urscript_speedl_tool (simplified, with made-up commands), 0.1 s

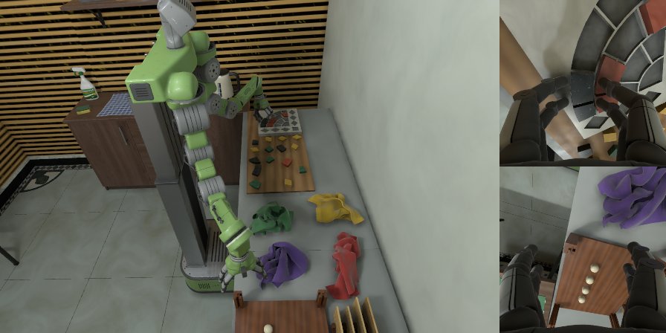R -81 950 478, 0 100 0, 96 0 28, 126, tips 18 -74 147, 18 74 147, -18 74 147, -18 -74 147. L 31 1076 1625, 18 98 -7, 90 -19 -38, 43, tips 18 30 147, 18 -30 147, -18 -30 146, -18 30 147. Base. Camera 1129, -4 68 74, 100 6 0

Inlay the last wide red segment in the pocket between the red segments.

right: speedl(in_tool([0.000, 0.000, 0.000, 0.00, 0.00, 0.00]), a=5)
right: rq_move(0)
right: set_thumb([0.000, 0.000, 0.000])
right: set_index([0.000, 0.000, 0.000])
right: set_middle([0.000, 0.000, 0.000])
right: set_ring([0.000, 0.000, 0.000])
left: speedl(in_tool([-0.015, 0.024, -0.054, 0.11, 0.00, 0.00]), a=5)
left: rq_move(162)
left: set_thumb([0.000, 0.000, 0.000])
left: set_index([0.000, 0.000, 0.000])
left: set_middle([0.000, -0.011, 0.000])
left: set_ring([0.000, 0.000, 0.000])
set_base([0.000, 0.000, 0.00])
